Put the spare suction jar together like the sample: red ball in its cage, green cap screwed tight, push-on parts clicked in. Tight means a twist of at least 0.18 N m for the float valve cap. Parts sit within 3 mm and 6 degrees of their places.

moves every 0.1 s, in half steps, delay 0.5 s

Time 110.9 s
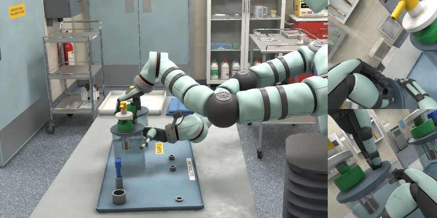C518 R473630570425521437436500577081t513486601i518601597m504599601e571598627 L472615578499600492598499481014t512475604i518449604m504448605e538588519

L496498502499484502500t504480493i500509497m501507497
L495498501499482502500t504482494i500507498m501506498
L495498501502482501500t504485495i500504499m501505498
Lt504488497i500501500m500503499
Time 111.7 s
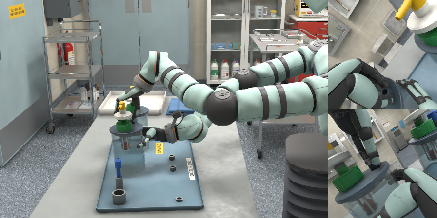C518 R473630570425521437436500577081t514495603i518596599m504596601e571598627 L471614579500600491600499492013t511475604i517452604m503448605e537587522

R506496497500504500500t499522501 L500498500t502494499
R506496497500508500500 L499498502t502494499
R506498497500510500500 L497498501t502495500i500498501m500499501
R508498498500508500500 Lt503493499
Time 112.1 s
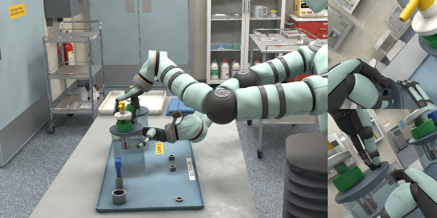C518 R473630570425521437436500577081t514495604i518597599m504596601e571598627 L470614579500600491600500495016t511478605i518450605m503449605e537587523

R507496500500506500500 L499498502t504491499
R507496500 Lt504488498
Lt504486498
Lt505485498
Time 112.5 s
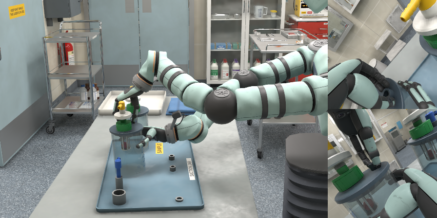C518 R473630570423521440439501579081t513495604i518596599m503596601e571598626 L470614579500600491600499495019t510480605i518449605m503448605e537587523

Rt498522501m501487502 Lt505484497
L503498502t505483496
Lt505482496
Lt506482496
Lt506482495
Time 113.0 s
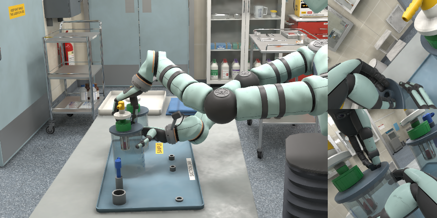C518 R473630570421521442441501581081t514495604i518596599m504596601e572599624 L470614578500600491600499495021t511481606i518447606m503447606e537587523

Rt497521501 Lt506482495
Lt506482495
Lt506482495
Lt506482494
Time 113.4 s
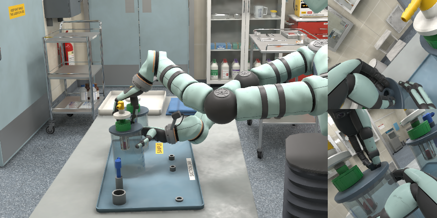C518 R473630570421521442441501581081t514495604i518596599m504596601e572599624 L470614578500600491600499495019t511478605i518447606m503447606e537587523

Lt506482494
Lt506482494
Rt496521500 Lt506482494
Lm500501499
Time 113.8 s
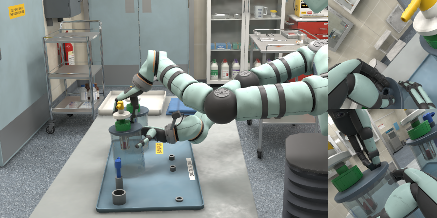C518 R472629570421521442441501581081t514495604i518596599m504596601e572599624 L470614578500600491600499495017t512476605i518447606m503447606e537587523

hold
R508498498501504503500 Lt505482494
R508498498501506503500
R510498499502506501500t495520501i500480506
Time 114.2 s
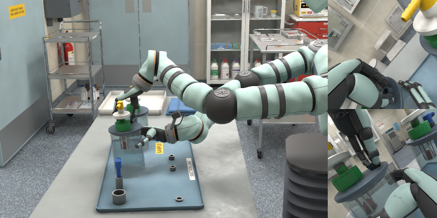C518 R472629570421521442441501581081t514495604i518596599m504596601e572599624 L470614578500600491600499495015t513475604i518447606m503447606e537587523

R510498499502506501500
R510498499502506501500 Lm501502499
R508498498502506501500
hold
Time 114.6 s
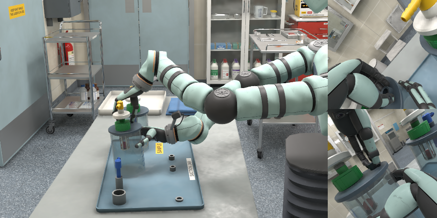C518 R472629570420520443442501581081t514496604i518597599m504596601e572599623 L470614578500600491600499495015t513474604i518447606m503446605e537587523

R509498496502504501500 Li500500499
Lm500503499
Lm500503500
R510498499502504501500
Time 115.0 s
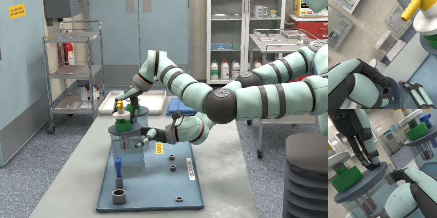C518 R472629570419521445444501583081t514495604i518596600m504595602e573599621 L470614578500600491600500495015t513474604i518447606m504446605e537587523

hold
Rt494521501m501488502 Lm499504499
hold
hold
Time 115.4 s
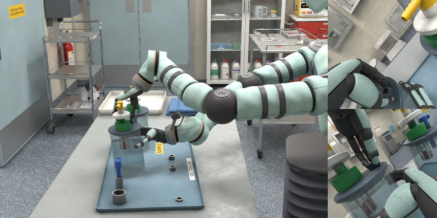C518 R472629570418521446445502584081t514495604i518596600m504595602e573600620 L470614578500600491600499495015t512474604i518447605m504446605e537587523

hold
hold
Lm501503498
hold
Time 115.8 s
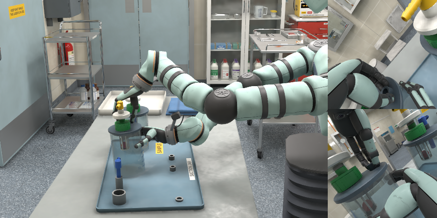C518 R472629570418521447446502584081t513494604i518596600m504595602e573600620 L470614578500600491600500495015t513474604i518447605m503447606e537587523

hold
Lt506482495
Lm500504499
hold
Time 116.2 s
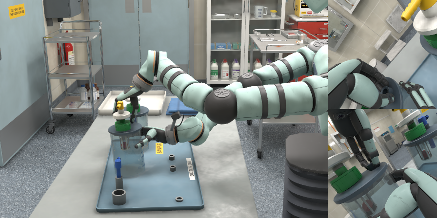C518 R473629570418521447446502584081t513494604i518595600m504595602e573600620 L470614578500600491600500495015t513474604i518447605m503447606e537587523

hold
L503498502500504500500t505485494i500498500m501502498
L507498500500508500500t505491496i500492501m501495499
L510498499502510501500t504499497i500486500m501488498
L512496500502510501500t503503498m500487499
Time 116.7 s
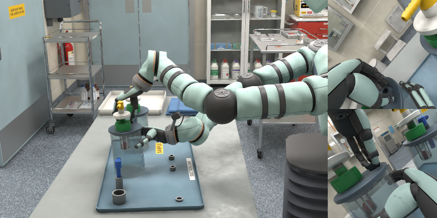C518 R473629570418521447446502584081t513494604i518595600m504595602e573600620 L470614578500600491600500495014t513474605i518447605m503447605e537587523

L511496497500508500500t501508500i500493500m500490500
R505498503502502501500t500523501i499484504m499489502 L511496497500508500500t498512501i500498500m499496501
Lt496512502
Rt502523502 L504492500t496510502
